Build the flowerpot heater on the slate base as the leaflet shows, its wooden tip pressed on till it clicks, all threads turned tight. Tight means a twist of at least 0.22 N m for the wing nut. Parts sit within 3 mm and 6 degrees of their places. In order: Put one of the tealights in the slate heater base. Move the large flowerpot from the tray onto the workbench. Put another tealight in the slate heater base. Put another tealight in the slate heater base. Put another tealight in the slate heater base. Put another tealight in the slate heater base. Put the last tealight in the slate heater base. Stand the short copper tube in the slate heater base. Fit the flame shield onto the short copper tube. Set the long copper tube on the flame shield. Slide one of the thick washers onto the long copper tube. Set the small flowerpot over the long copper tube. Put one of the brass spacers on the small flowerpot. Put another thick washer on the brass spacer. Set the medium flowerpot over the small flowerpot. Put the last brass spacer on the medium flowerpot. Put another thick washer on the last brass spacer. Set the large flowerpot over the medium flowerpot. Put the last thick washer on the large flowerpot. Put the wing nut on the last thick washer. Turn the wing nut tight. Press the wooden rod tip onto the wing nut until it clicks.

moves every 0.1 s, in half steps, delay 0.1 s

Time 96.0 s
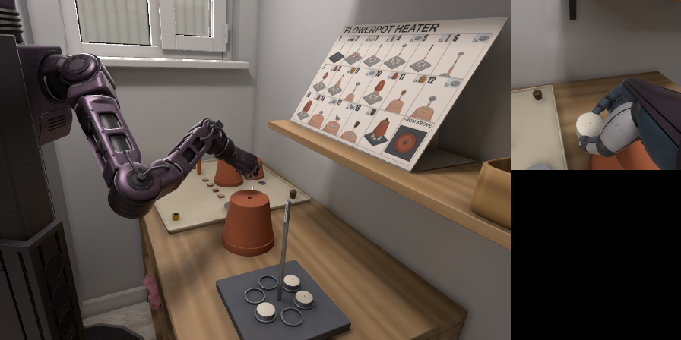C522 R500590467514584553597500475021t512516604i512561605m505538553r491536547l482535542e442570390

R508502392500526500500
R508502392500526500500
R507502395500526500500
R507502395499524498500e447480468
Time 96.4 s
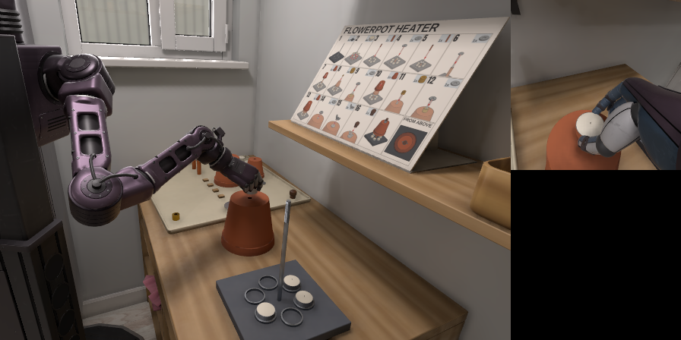C522 R502591444523584550590500457021t512516604i512561605m505538553r491536547l482535542e427570381

R508502392497526499500e453476469
R509500394498526501500e454494484
R510500396500526500500t502512498e454514501
R509502394499526498500e459526512
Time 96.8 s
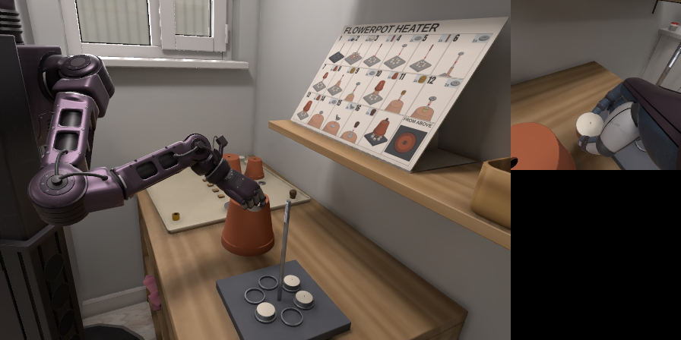C522 R504591421532584544581500442021t512516604i512561605m505538553r491536547l482535542e417567375

R509502394499526498500e469520511
R508502392500526500500e477520513
R508500392500526500500e488510507
R510502393497526499500e496512509
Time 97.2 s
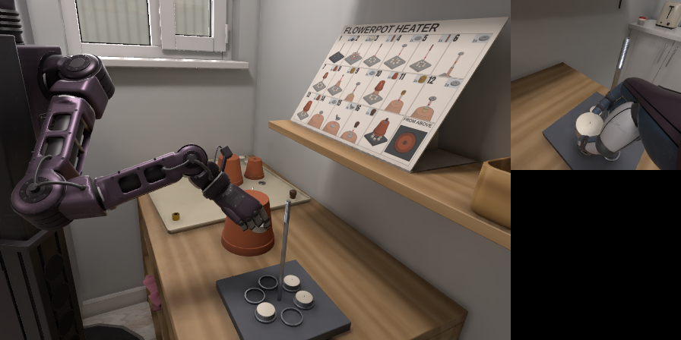C522 R507592397539584538569500428021t513516604i512561605m505538553r491536547l482535542e409571377

R515512397497528499500e509518516
R522530409500526500500
R538556437500512500500
R550576467497496499500
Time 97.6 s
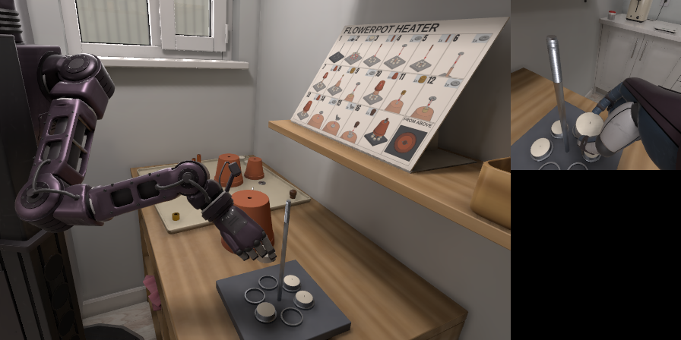C522 R510595375546584530555501416021t513516604i512561605m505538553r491536547l482535542e410573379

R552586491497490499500
R548584503499490498500
R537568509499492498500
R526546509497494499500
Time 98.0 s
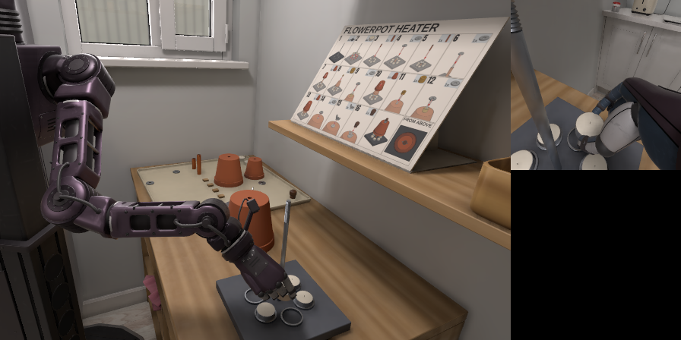C522 R520612371544584533559501419021t513516604i512561605m505538553r491536547l482535542e419575383

R513522506
R505506504
hold
hold
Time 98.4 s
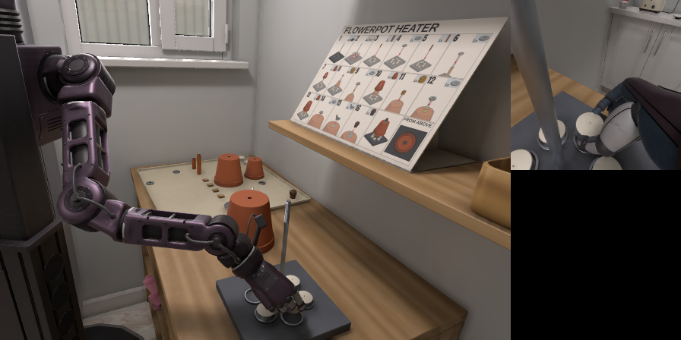C522 R524619371543584533561500421021t513516604i512561605m505538553r491536547l482535542e423576385

Rt500512498i502487497
hold
R498498505
R498496505
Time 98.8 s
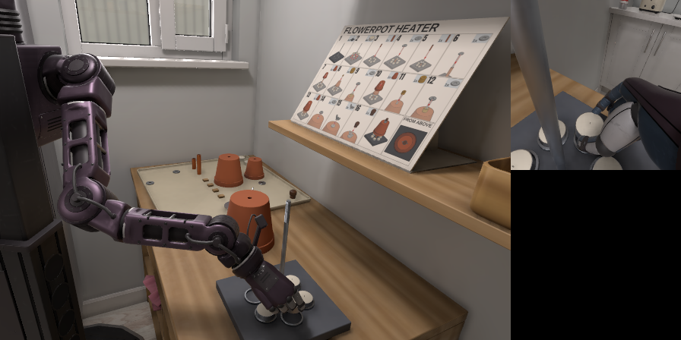C522 R524619371543584533561500421021t513515604i513561605m505538553r491536547l482535542e424576385

hold
hold
hold
R497512499503500498500
R498524497506500499500
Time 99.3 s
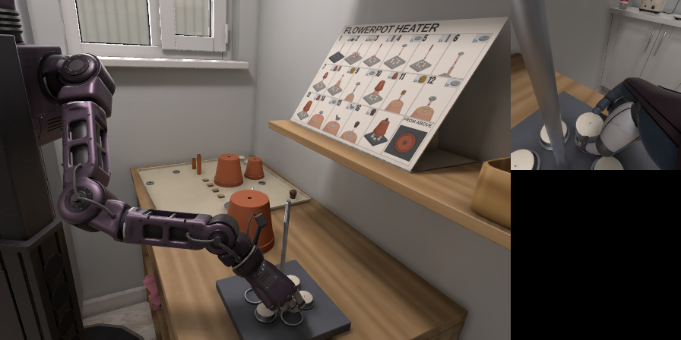C522 R524618372543584533561500421021t512515604i513561605m505538553r491536547l482535542e423576385

R496524498
R498516501502500499500
R498512504
R499506503
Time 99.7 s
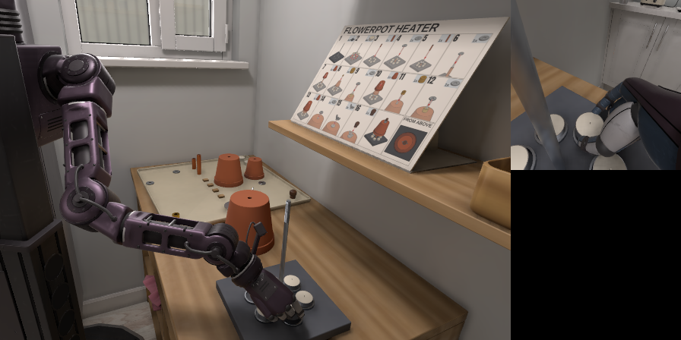C522 R524623371544583535561502421021t512515604i513561605m505538553r491536547l482535542e424577386

R498504501
R498504501
R498506504
R499504503
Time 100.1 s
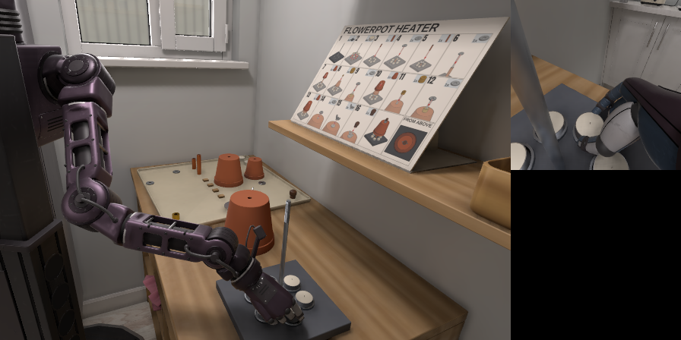C522 R524625371544582536561502421021t512515604i513561605m505538553r491536547l482535542e424577387

hold
hold
hold
hold
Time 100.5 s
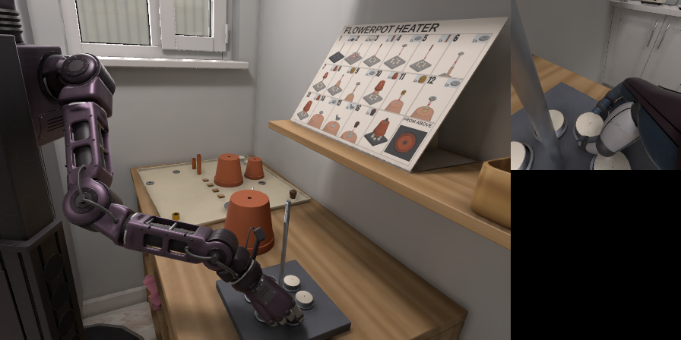C522 R524626371544582536561502421021t512516604i513561605m505538553r491536547l482535542e425578387

Rt501506499i501494499
Rt501500500i500499500
Rt500498500i500502500
R497494502t500496500i500504500
R497486502t500495500i500506500m500499502r500500501l500500501
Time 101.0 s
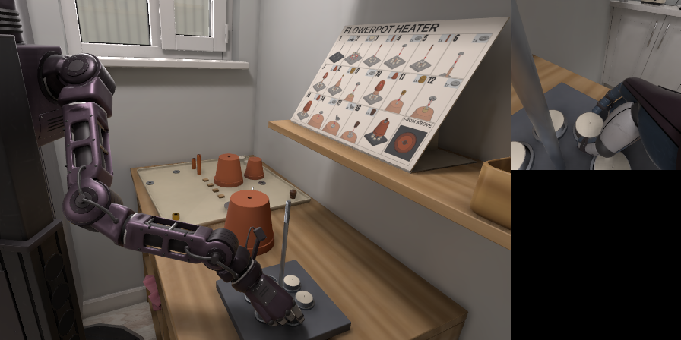C522 R524625371544582536561502421024t513514604i513563606m505538553r491536547l482535542e425578387

R499476503t500497500m500499506r500497503l500498504
R499470503m500498506r500499504l500499503
R498472504m500500505r500498504l501499505
R497482502m500500504r500499505
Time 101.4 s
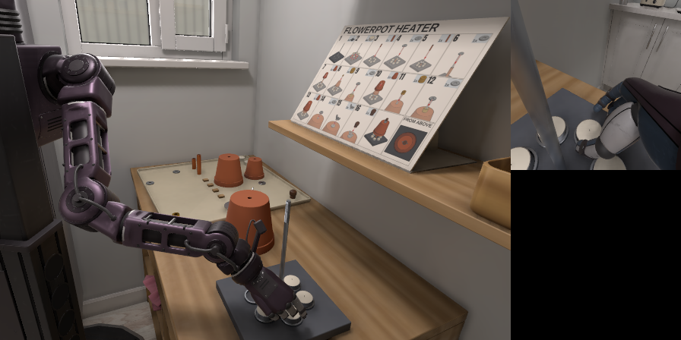C522 R524621371544582535561502421029t512510604i513568606m505536559r492535550l482534546e424577386

Rl501499503
Rr500500503
Rl500500501
Rm500500501
R494490506500498500500
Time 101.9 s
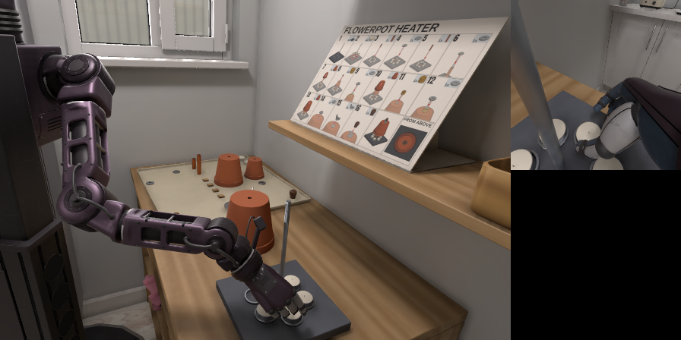C522 R524619371544582535561502421030t512510604i513568606m505536562r492533555l482533550e423576385

R486478512
R473460522500496500500
R463442532500494500500
R454430540498492501500
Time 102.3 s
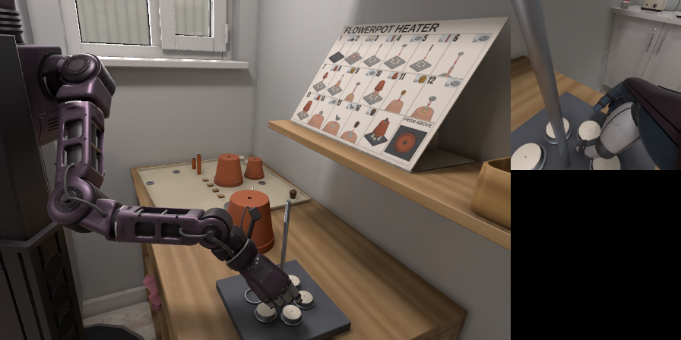C522 R520613374543582536562502422030t512510604i513568606m505536563r492534555l482533550e420576384

R450424542498492501500
R449420543500492500500
R450420545501492502500e466488485
R450420545499492503500e474494491
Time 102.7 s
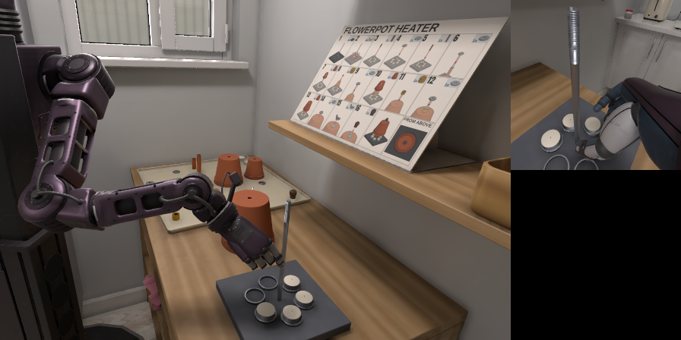C522 R510598382542583537566501425030t512510604i513568606m505536563r492534555l482533550e410574380

R450420545498492501500
R451422544500492500500
R452426541500492500500e482462473
R458436535501492502500e487460473
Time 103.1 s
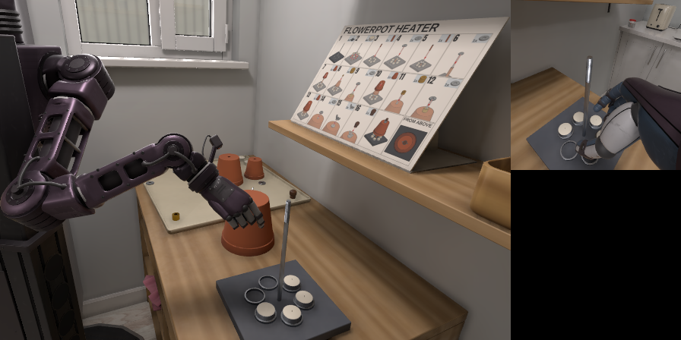C522 R500581391539583539570501428030t512510604i513568606m505536563r492534555l482533550e405571377

R469454527e495470480
R480472518
R492486509498498501500
hold
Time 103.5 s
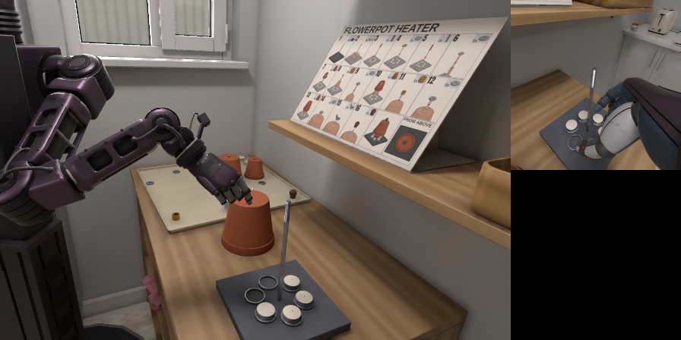C522 R495573395538584540571501430030t512510604i513568606m505536563r492534555l482533550e403565373

hold
hold
R498504501
R498518501e498518501
R498534504e499536503
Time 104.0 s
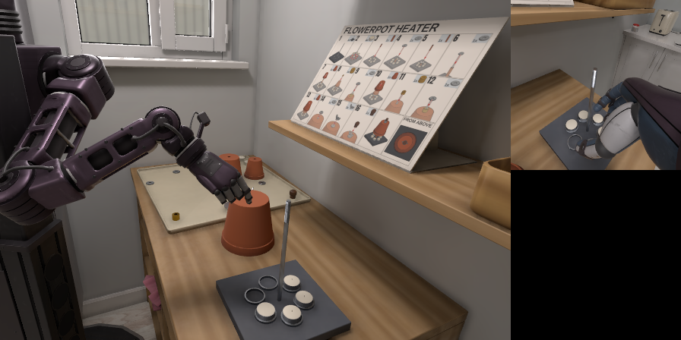C522 R495573395537584539572501430030t512510604i513568606m505536563r492534555l482533550e403565373

R498546504e499546503
R499548503e498546504
R498542501e498542501
R498536501e500538500
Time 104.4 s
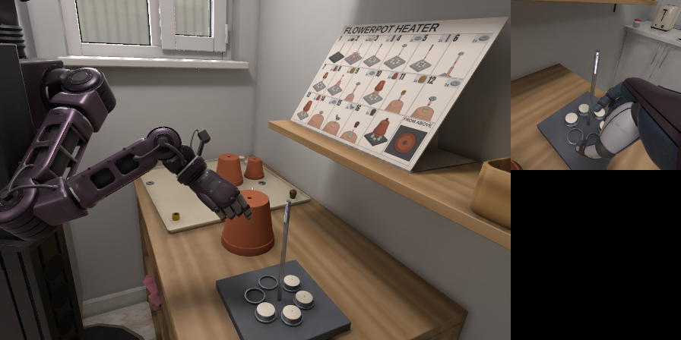C522 R495583396537584540572501430030t512510604i513568606m505536563r492534555l482533550e403573373

R499528503e502534496
R499514503e506522494
hold
hold
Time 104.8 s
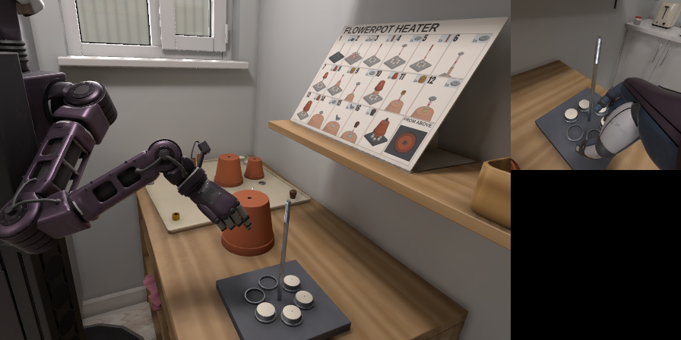C522 R495588395537584539572501430030t512510604i513568606m505536563r492534555l482533550e403580373

hold
hold
hold
B500500503
B500500512
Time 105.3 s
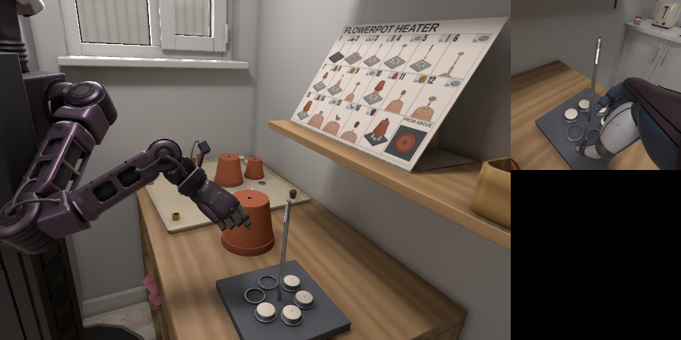C522 R495588396537584540572501431030t512510604i513568606m505536563r492534555l482533550e403580373

B500500525
B500500538
B500500549
B500500558
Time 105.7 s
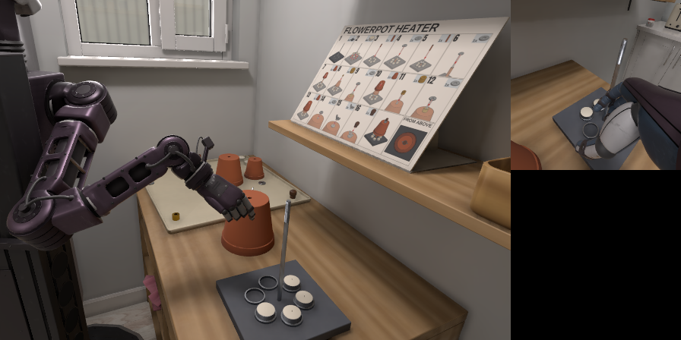C522 R497588407534584543578501437030t512510604i513568606m505536563r492534555l482533550e407580376

B500500565
B500500571
B500500574
B500500575
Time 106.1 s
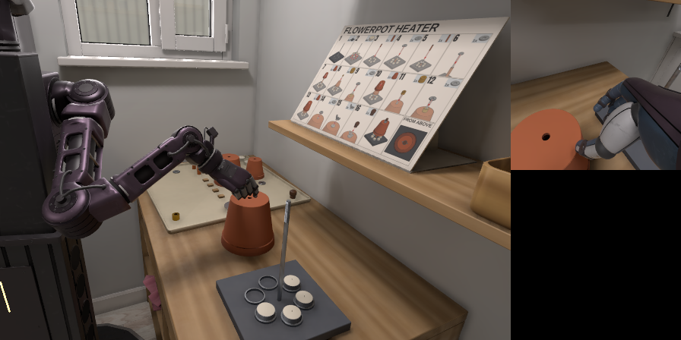C522 R497588435524584549589501454030t512510604i513568606m505536563r492534555l482533550e415580385

B500500573
B500500567
B500500561
B500500553
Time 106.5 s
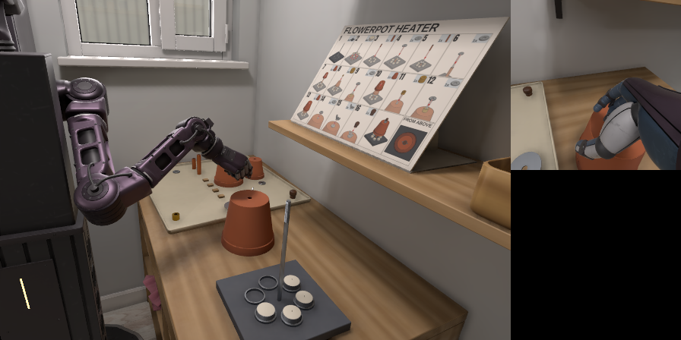C522 R492588464513584553597501474030t512510604i513568606m505536563r492534555l482533550e423580398

B500500542
B500500529
B500500517
hold
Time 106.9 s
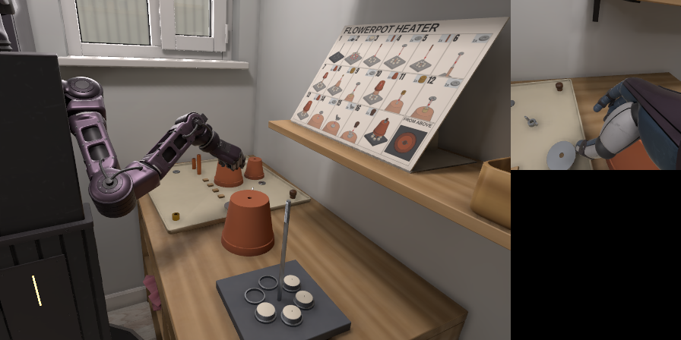C522 R486588479507584554599501486030t512510604i513568606m505536563r492534555l482533550e426580406

hold
hold
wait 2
Rt502501500i500502500
Rt519509500i501509499m499500509r500499503
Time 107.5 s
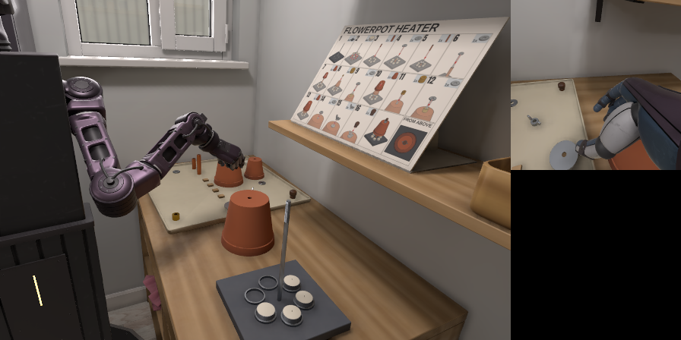C522 R486588479507584554599501486030t513510604i513568606m505536563r492534555l482533550e426580407

Rt539530492i503529493m498517534r499504523l500499508
Rt543548478i506541484m498559540r495535544l495512531
Rt523558465i507537480m499586514r494573532l487546535
Rt496550465i507521484m500569491r495581501l483567512
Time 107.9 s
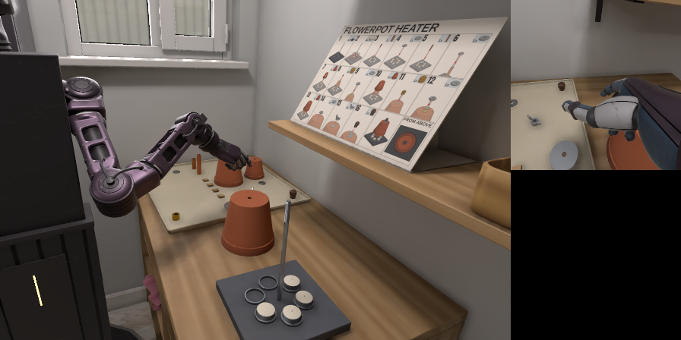C522 R486588479507584554599501486030t559546591i517604595m503573606r489551594l481537573e426580407

Rt487530479i504510490r498549486
Rt492512490i502505495m500510492r500517489l496527485
Rt494505497i501502498m500506494r500507494l500509492
R498498504500498500500t495502500i500501499m500505495r500505495
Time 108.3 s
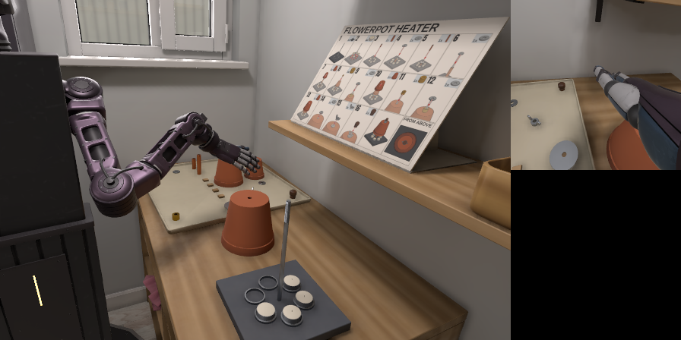C522 R486588479507584554599501486025t551585563i522620582m503625590r485617587l466600574e426580407

R500494512500490500500
R501490522500482500500r500501498l500501499
R504486535499474498500t500501499
R504484544499466498500
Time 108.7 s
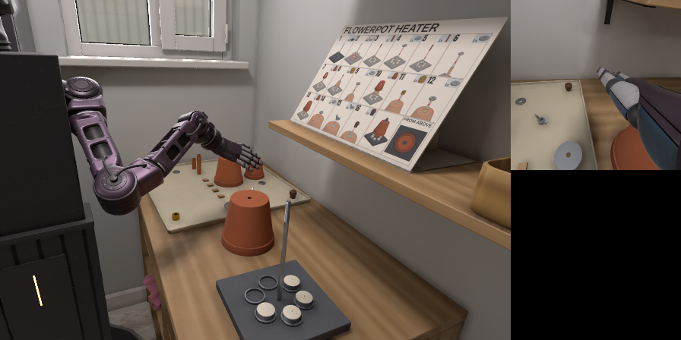C522 R487587483502584554600501495025t546587564i522620581m503629585r485621582l466603572e428579407

R504484548500462500500
R505482550500462500500e542482525
R505482550499464498500t501500500e539502540
R505484550499462498500e538500543
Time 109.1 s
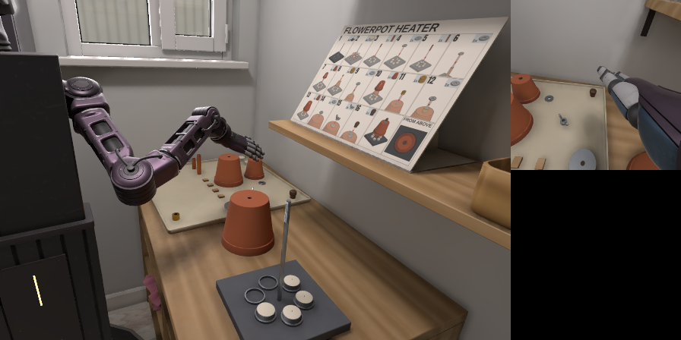C522 R488583493487584552597501522025t547587562i522620581m503629585r485621582l466603571e436574411

R503488549499462498500e538490538
R501492555499466498500
R496498566499474498500t499500500
R492508583498484497500
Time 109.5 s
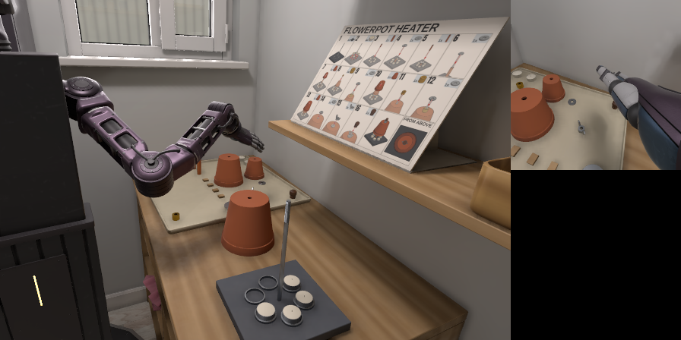C522 R488582504475585547588501547025t548587562i522620581m503629585r485621582l466603571e444573420

R486520597498494497500
R483528604499500494500
R481532605499502494500
R480534603499504494500t499501500
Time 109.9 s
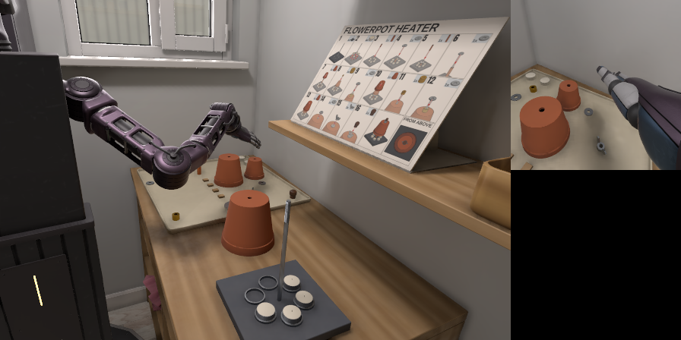C522 R486586524475586544586499551025t547587562i522620581m503629585r485621582l466603571e451574433

R480536603501504493500t501500500
R481536605501504493500t501500500
R481536605499504494500
R480536606499504494500
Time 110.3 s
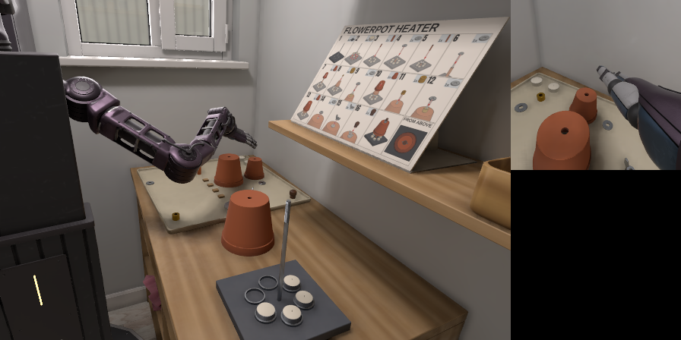C522 R483594546479588544587496549025t548587562i522620581m503629585r485621582l466603571e454577450

R481536605499502494500t499500500e503496590
R480536603499502494500e499490592
R480536603499504494500e494488595
R480536603499504494500
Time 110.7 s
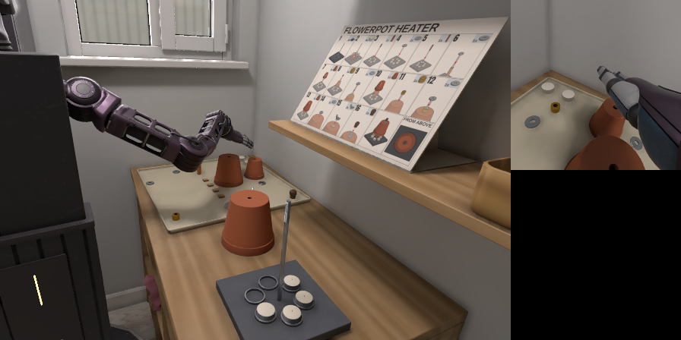C522 R479602568483589542587493548025t547587562i522620581m503629585r485621582l466603571e455576469

R483534599499504494500
R484528590499504494500
R489520566500502496500
R494512542501502497500
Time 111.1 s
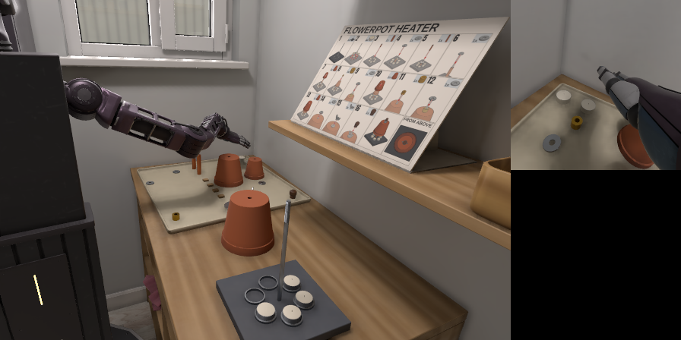C522 R476609588488590541588491546025t547587562i522620581m503629585r485621582l466603571e451573489

R496506518
R497502502502500499500
R496500498
hold
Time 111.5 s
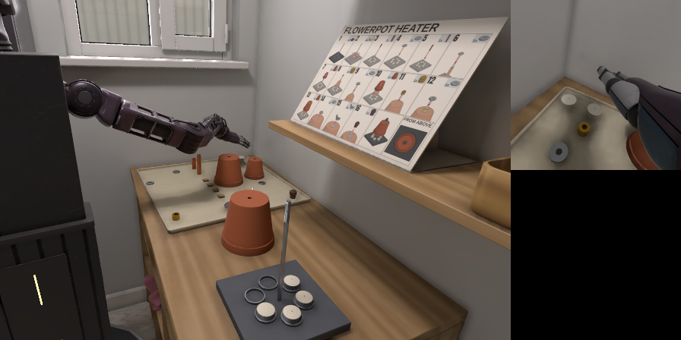C522 R476610592489590542588490546025t547587562i522620581m503629585r485621582l466603571e449572495

R497500499
R498514505
R500532512
R503554521
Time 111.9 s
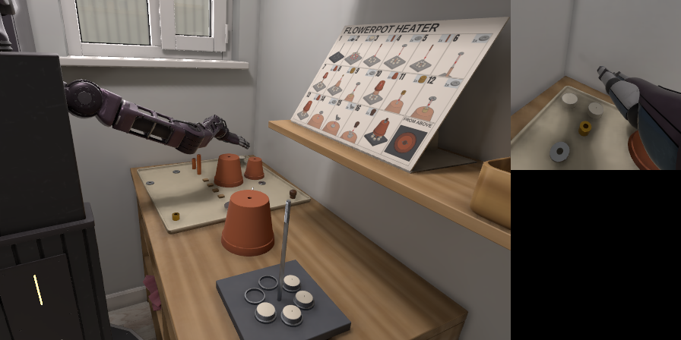C522 R476613593489590542588490546025t547587562i522620581m503629585r485621582l466603571e448572496

R504570528
R503566526
R501550518
R499538510
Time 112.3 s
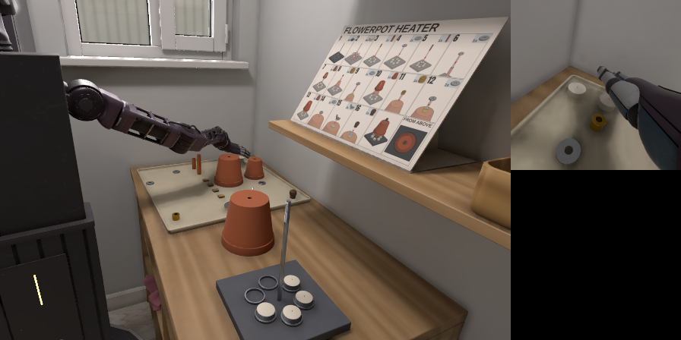C522 R477626598488590542588490547025t547587562i522620581m503629585r485621582l466603571e440575504

R499528503
R499526498
R498522497499502498500
R493514488497502499500
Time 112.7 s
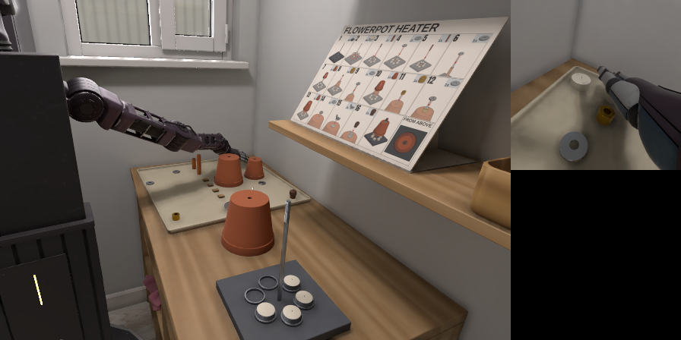C522 R477633599488590542588490547025t547587562i522620581m503629585r485621582l466603571e434575511

R488502475495502503500
R487496461491504505500
R484492456488506507500r498499502
R480488456484508509500r499500501e537492460
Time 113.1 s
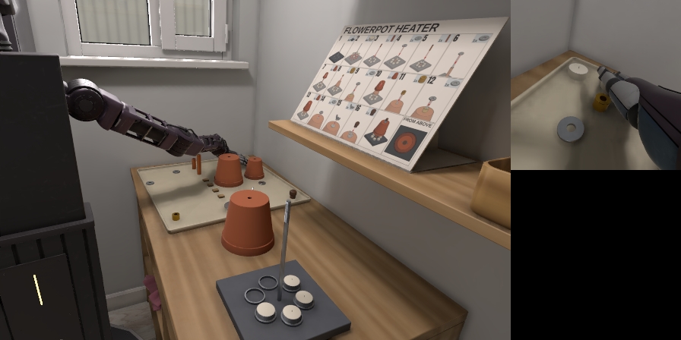C522 R475634594488592538589493545025t547587562i522620581m504629585r485622581l466603571e437578505

R476488458484508509500e532486468
R470488464484506509500
R464488470484506509500r500501499
R459488477484506509500
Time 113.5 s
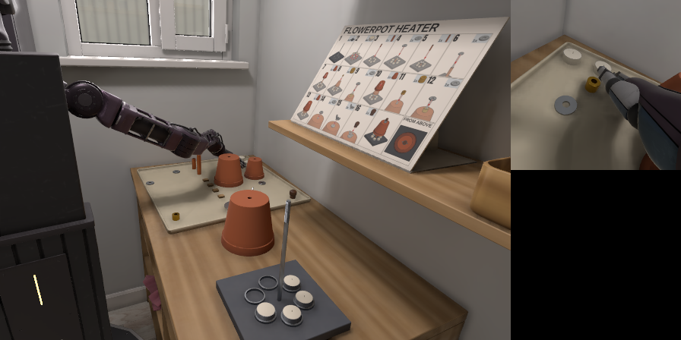C522 R471632586485595529592503540025t547587562i522620581m503629585r485622582l466603571e444576498

R455490482486506508500
R454490484487506510500
R453490485487506510500
R454490487486504508500
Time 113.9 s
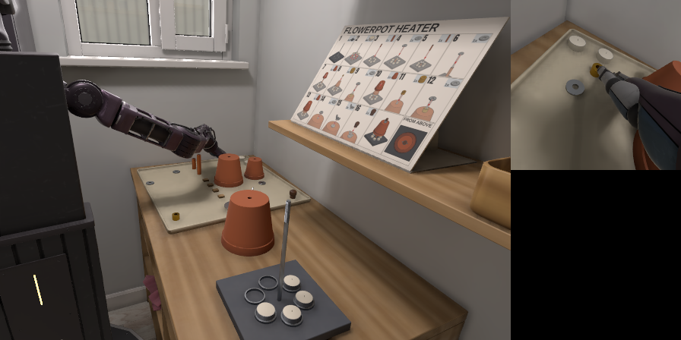C522 R462630582480596520593512534025t547587562i522620581m503629585r485623581l466603571e445576496

R454490487486504508500e501488511
R456490488489506509500e506480510
R461490488489506509500e507474512
R474478491e511466512
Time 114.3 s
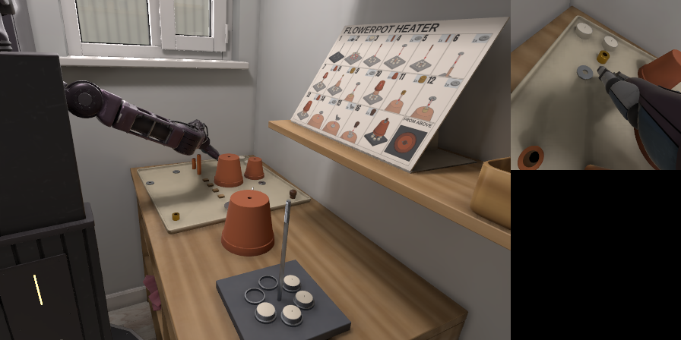C522 R452628579475596513593520529025t547587562i522620581m503629585r485623581l466603571e446574498

R490462494497500502500e519456505
R500442488e530438497
R505430481e533436488
R503436477e527450482
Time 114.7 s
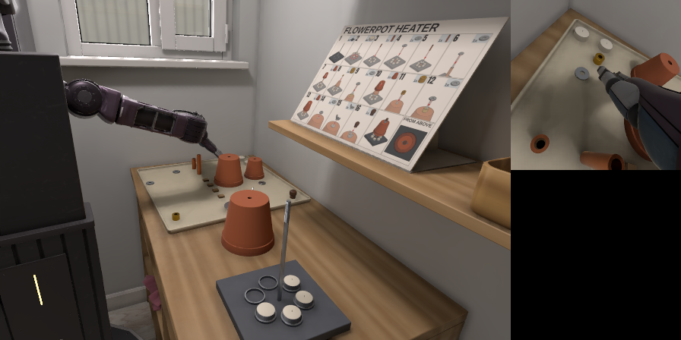C522 R451619577474596511593522528025t547587562i522620581m503629585r485623581l466603571e450565498

R502450478e518474483
R501470486e510486490
hold
R499496498
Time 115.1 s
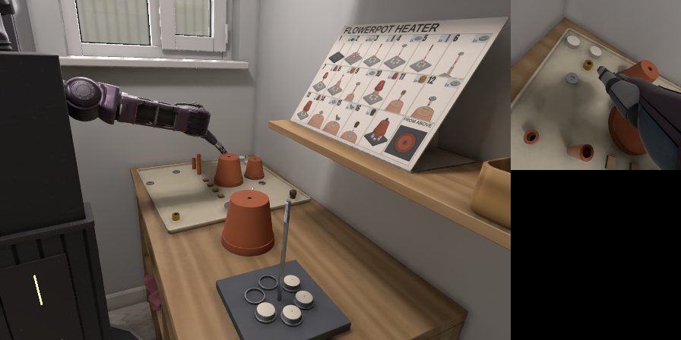C522 R452610573474596511593522528025t547587562i522620581m503629585r485623581l466603571e454558495

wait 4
R499500498
hold
hold
R509506508505498497500e500492504
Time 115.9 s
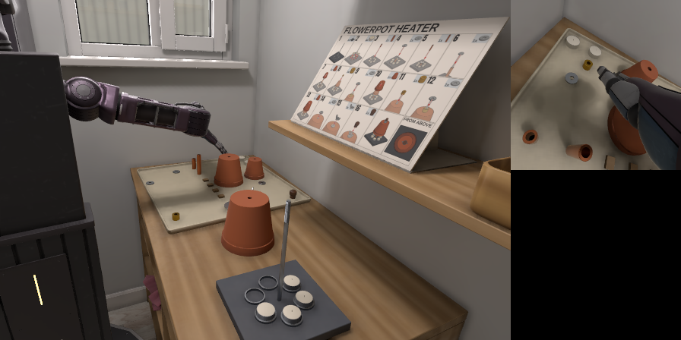C522 R452610573474596511593522528025t547587562i522620581m503629585r485623581l466603571e454558494

R522516522510496494500
R537526537516492491500
R545532546519490489500
R549534550523490487500
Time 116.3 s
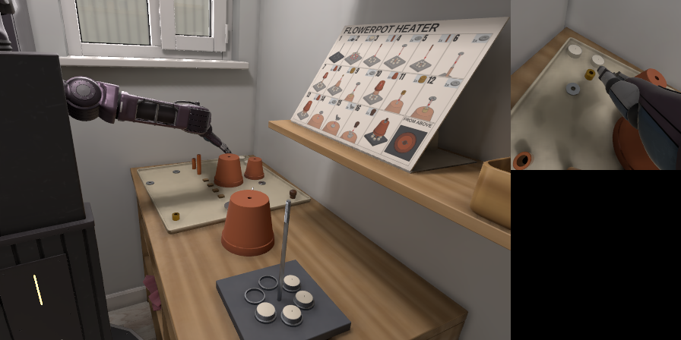C522 R458614579477596517593516533025t547587562i522620581m503629585r485623581l466603571e454556496

R555532552524490486500
R556532551524490486500
R555532552524490486500
R548534549524490486500
